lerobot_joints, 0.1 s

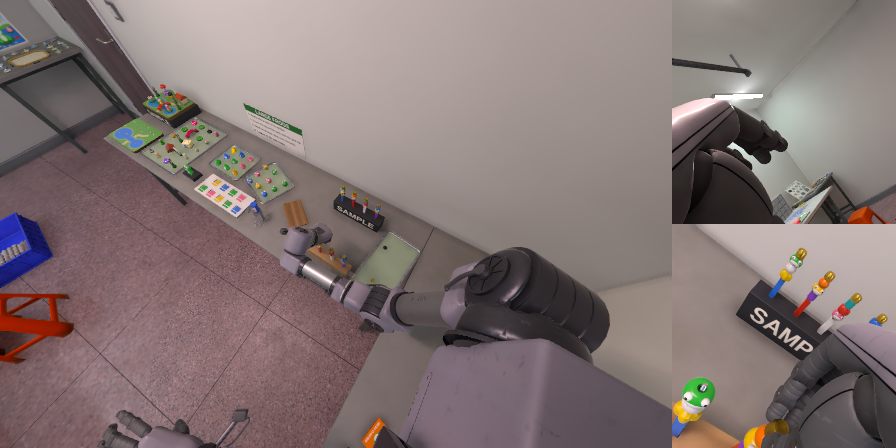R joints 14 -4 70 -40 -87 96, 473 -345 163, 1 1 -100, -4 -100 -1, 8, tips 15 35 124, 21 57 125, 5 58 125, -12 43 56, -28 40 51. L joints -26 8 136 136 31 -134, 443 257 384, 75 26 -61, -59 -17 -79, 96, tips 15 12 123, 26 -105 124, 5 -106 125, -16 -106 122, -40 -102 103. Torso joints 666. Base. Camera 197 -55 983, 28 -42 -87, -83 -55 0
{"right_j1.pos": 14.0, "right_j2.pos": -3.6, "right_j3.pos": 70.4, "right_j4.pos": -39.7, "right_j5.pos": -87.2, "right_j6.pos": 96.3, "right_grip.pos": 8, "right_thumb_x.pos": 14.8, "right_thumb_y.pos": 34.7, "right_thumb_z.pos": 124.1, "right_index_x.pos": 21.3, "right_index_y.pos": 57.3, "right_index_z.pos": 125.4, "right_middle_x.pos": 5.0, "right_middle_y.pos": 57.6, "right_middle_z.pos": 124.7, "right_ring_x.pos": -11.8, "right_ring_y.pos": 42.9, "right_ring_z.pos": 55.7, "right_little_x.pos": -27.7, "right_little_y.pos": 40.0, "right_little_z.pos": 50.6, "left_j1.pos": -25.7, "left_j2.pos": 8.2, "left_j3.pos": 136.1, "left_j4.pos": 135.8, "left_j5.pos": 31.4, "left_j6.pos": -133.9, "left_grip.pos": 100, "left_thumb_x.pos": 15.0, "left_thumb_y.pos": 12.0, "left_thumb_z.pos": 123.1, "left_index_x.pos": 25.9, "left_index_y.pos": -105.4, "left_index_z.pos": 124.4, "left_middle_x.pos": 5.0, "left_middle_y.pos": -106.2, "left_middle_z.pos": 125.3, "left_ring_x.pos": -16.1, "left_ring_y.pos": -106.3, "left_ring_z.pos": 121.7, "left_little_x.pos": -39.7, "left_little_y.pos": -102.0, "left_little_z.pos": 103.2, "t1.pos": 666.5, "forward.pos": 0.0, "left.pos": 0.0, "turn_left.pos": 0.0}

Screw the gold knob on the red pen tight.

{"right_j1.pos": 23.8, "right_j2.pos": -2.9, "right_j3.pos": 57.1, "right_j4.pos": -33.6, "right_j5.pos": -100.8, "right_j6.pos": 121.9, "right_grip.pos": 0, "right_thumb_x.pos": 17.3, "right_thumb_y.pos": 48.7, "right_thumb_z.pos": 119.9, "right_index_x.pos": 20.3, "right_index_y.pos": 49.4, "right_index_z.pos": 122.7, "right_middle_x.pos": 5.0, "right_middle_y.pos": 51.9, "right_middle_z.pos": 122.1, "right_ring_x.pos": -11.7, "right_ring_y.pos": 43.1, "right_ring_z.pos": 55.8, "right_little_x.pos": -27.5, "right_little_y.pos": 40.2, "right_little_z.pos": 50.3, "left_j1.pos": -25.7, "left_j2.pos": 8.2, "left_j3.pos": 136.1, "left_j4.pos": 135.9, "left_j5.pos": 31.5, "left_j6.pos": -134.0, "left_grip.pos": 100, "left_thumb_x.pos": 15.0, "left_thumb_y.pos": 11.9, "left_thumb_z.pos": 123.1, "left_index_x.pos": 25.9, "left_index_y.pos": -105.4, "left_index_z.pos": 124.4, "left_middle_x.pos": 5.0, "left_middle_y.pos": -106.2, "left_middle_z.pos": 125.3, "left_ring_x.pos": -16.1, "left_ring_y.pos": -106.3, "left_ring_z.pos": 121.7, "left_little_x.pos": -39.7, "left_little_y.pos": -102.0, "left_little_z.pos": 103.2, "t1.pos": 666.4, "forward.pos": 0.1, "left.pos": 0.0, "turn_left.pos": 0.0}
